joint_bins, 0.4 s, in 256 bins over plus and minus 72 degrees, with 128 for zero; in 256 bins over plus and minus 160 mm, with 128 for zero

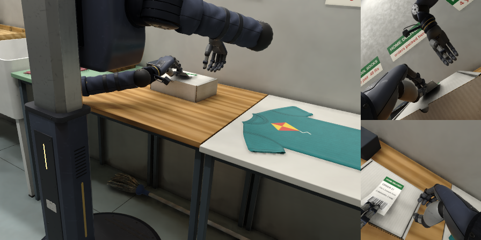R joints 73 33 -74 92 64 -84 63, 569 -111 137, -33 13 -93, 94 -6 -34, 30, tips 15 24 124, 21 70 125, 4 69 125, -13 70 121, -28 72 109. L joints 3 11 -49 107 -80 -47 83, 517 4 106, 87 -7 -49, -49 3 -87, 0, tips 16 -38 124, 24 -50 125, 7 -48 125, -10 -43 56, -22 -42 51. Torso joints 699. Base. Camera -635 -730 445, 79 48 -39, 54 -84 6

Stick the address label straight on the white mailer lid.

128 111 126 116 123 127 133 80 128 128 128 128 128 128 128 128 128 128 128 128 128 128 128 128 128 128 128 128 128 130 0 128 128 128 128 128 128 128 128 128 128 128 128 128 128 128 128 128 128 128
